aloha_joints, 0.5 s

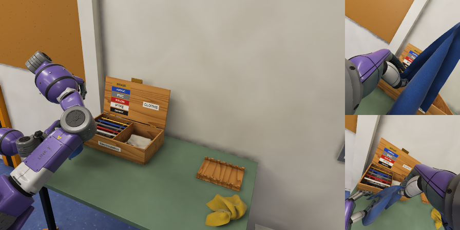R joints 152 19 -75 84 69 -108 72, 568 -52 352, 13 -4 -99, 95 -27 14, 0, tips 15 41 125, 21 51 126, 4 47 125, -12 47 121. L joints 106 37 -85 125 -12 -80 153, 595 5 173, 72 -65 -26, -70 -65 -31, 26, tips 15 -27 124, 21 -67 125, 4 -67 125, -12 -68 122. Torso joints 330. Base. Camera -161 -771 787, 83 31 -46, 38 -92 6
[1.853, 0.640, -1.485, 2.176, -0.208, -1.395, 2.662, 0.27, 0.015, -0.027, 0.124, 0.021, -0.067, 0.125, 0.004, -0.067, 0.125, -0.012, -0.068, 0.122, 2.647, 0.336, -1.311, 1.466, 1.205, -1.884, 1.253, 0.00, 0.015, 0.041, 0.125, 0.021, 0.051, 0.126, 0.004, 0.047, 0.125, -0.012, 0.047, 0.121, 0.330, 0.000, 0.000, 0.000]

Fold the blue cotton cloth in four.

[1.852, 0.623, -1.484, 2.154, -0.209, -1.389, 2.663, 0.26, 0.015, -0.027, 0.124, 0.021, -0.067, 0.125, 0.004, -0.068, 0.125, -0.012, -0.068, 0.122, 2.647, 0.336, -1.311, 1.465, 1.205, -1.883, 1.253, 0.00, 0.016, 0.054, 0.120, 0.021, 0.042, 0.122, 0.004, 0.044, 0.124, -0.012, 0.047, 0.121, 0.330, 0.000, 0.000, 0.000]
